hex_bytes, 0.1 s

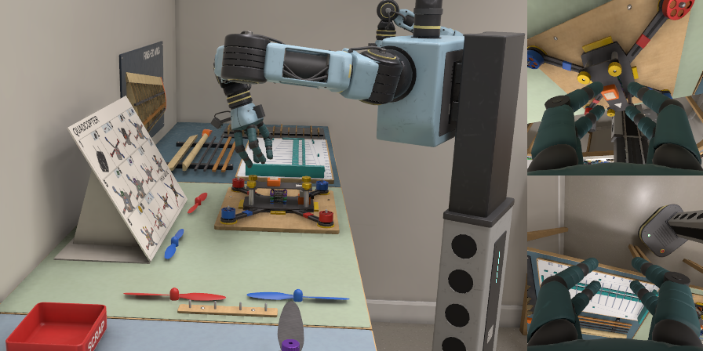R 373 255 2101, 0 100 0, 21 0 -98, 42, tips 19 -29 131, 19 29 131, -19 29 131, -19 -29 131. L -3 383 1617, 34 93 -13, 37 0 93, 30, tips 19 23 131, 19 -23 131, -19 -23 131, -19 23 131. Base. Camera 509, 1 26 97, 100 -2 0

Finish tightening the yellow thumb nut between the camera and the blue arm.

8008008008008008009FB8008008008008008008008008008008008007F78037EA800800800BA6800800800800800800800800800800800800800800800
